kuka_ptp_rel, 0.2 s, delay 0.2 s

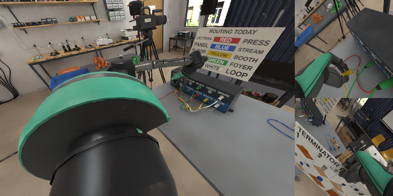R joints 137 45 -123 54 -42 80 141, 582 -330 373, -6 0 -100, 71 70 -4, 0, tips 16 40 125, 21 53 126, 4 51 123, -13 47 122, -27 49 108. L joints 70 80 -66 99 59 -104 120, 434 515 107, 7 -10 -99, 25 -96 12, 9, tips 14 -33 125, 24 -56 126, 6 -58 125, -10 -42 56, -22 -41 51. Torso joints 274. Base. Head 69 37. Camera 72 81 479, 23 74 -63, 93 -36 -9

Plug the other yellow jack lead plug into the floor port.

R: PTP_REL {A1 0.18, A2 0.17, A3 -0.03, A4 0.32, A5 -0.07, A6 -0.05, A7 0.12}
L: PTP_REL {A1 0.87, A2 -3.66, A3 0.47, A4 -5.59, A5 -1.29, A6 -0.60, A7 -1.29}
L: GRIP(0.0)
